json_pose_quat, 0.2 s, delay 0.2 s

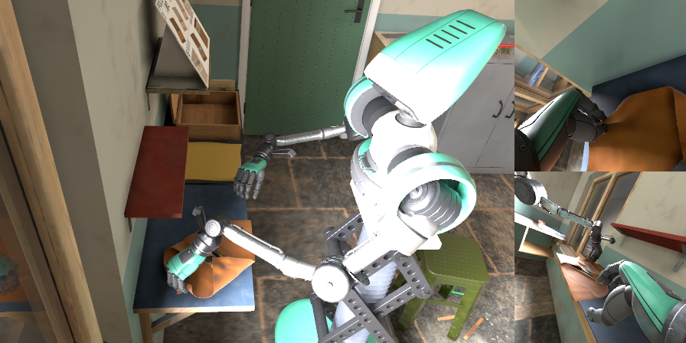R 372 -218 72, 17 59 -79, 52 63 58, 55, tips 15 12 124, 21 81 126, 4 82 125, -13 82 122, -28 85 109. L 585 112 30, 1 0 -100, -90 -43 -1, 0, tips 15 -37 125, 21 -52 126, 4 -51 125, -13 -47 121, -28 -49 110. Base. Camera 488 904 1063, -9 -78 -62, -100 6 7
{"right": {"position": [0.372, -0.218, 0.072], "rotation": [0.008, -0.284, -0.902, -0.324], "gripper": 0.055, "thumb": [0.015, 0.012, 0.124], "index": [0.021, 0.081, 0.126], "middle": [0.004, 0.082, 0.125], "ring": [-0.013, 0.082, 0.122], "little": [-0.028, 0.085, 0.109]}, "left": {"position": [0.585, 0.112, 0.030], "rotation": [0.001, -0.847, 0.532, -0.004], "gripper": 0.000, "thumb": [0.015, -0.037, 0.125], "index": [0.021, -0.052, 0.126], "middle": [0.004, -0.051, 0.125], "ring": [-0.013, -0.047, 0.121], "little": [-0.028, -0.049, 0.110]}, "base": [0.000, 0.000, 0.000]}

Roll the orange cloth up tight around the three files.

{"right": {"thumb": [0.015, 0.011, 0.124], "middle": [0.004, 0.081, 0.125], "ring": [-0.013, 0.081, 0.122]}, "left": {"position": [0.582, 0.110, 0.042], "thumb": [0.017, -0.058, 0.118], "index": [0.020, -0.039, 0.121], "middle": [0.005, -0.045, 0.123], "ring": [-0.013, -0.048, 0.122]}}
